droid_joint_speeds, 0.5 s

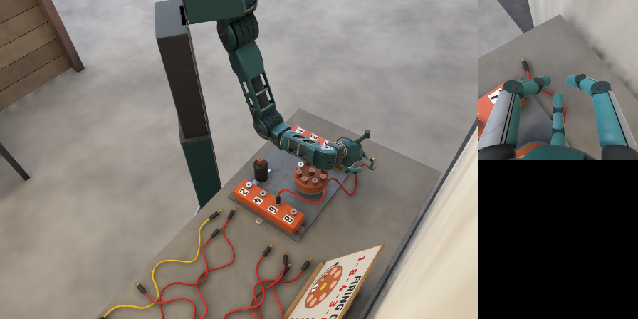R joints 61 17 89 69 -104 59, 453 -288 136, 67 -4 -74, -32 -91 -25, 30, tips 0 -23 153, 20 12 153, -20 12 153. Torso joints 752. Base. Camera -44 -1027 1180, 5 64 -77, 98 -17 -8

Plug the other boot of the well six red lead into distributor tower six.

[-0.16, 0.18, -0.17, 0.08, 0.07, 0.75, 0.76, 0.000, -0.007, -0.001, 0.006, 0.002, 0.000, -0.005, 0.001, 0.000, 0.000, 0.000, 0.000, 0.000]
